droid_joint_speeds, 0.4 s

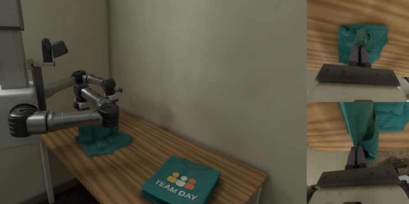R joints 89 9 -77 121 94 -90 93, 312 77 213, -6 19 -98, 32 -93 -20, 3. L joints 103 37 -97 105 90 -88 -93, 533 154 212, 16 6 -99, 32 -95 0, 5. Torso joints 209. Base. Camera 204 -1237 690, 40 87 -29, 91 -41 3

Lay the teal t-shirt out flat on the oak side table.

[0.02, -0.35, 0.07, -0.19, -0.09, 0.15, 0.16, 0.97, 0.15, 0.43, -0.03, 0.33, -0.05, -0.03, -0.12, 1.00, -0.002, 0.000, 0.000, 0.000]
